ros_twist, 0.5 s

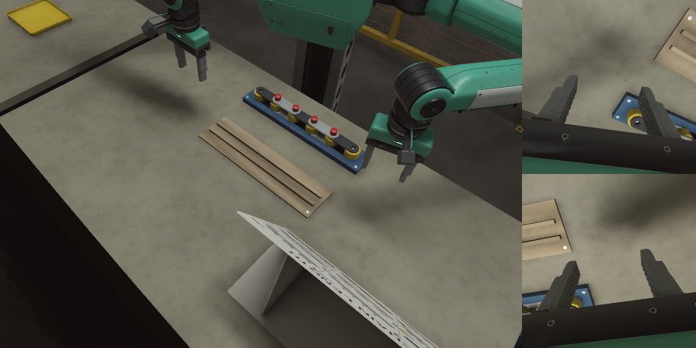R 387 -212 140, 1 -1 -100, -30 -96 0, 70. L 487 324 143, -1 -1 -100, 0 -100 1, 70. Base. Camera 1029 284 742, -55 -25 -80, -44 90 2

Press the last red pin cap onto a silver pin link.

finished: true
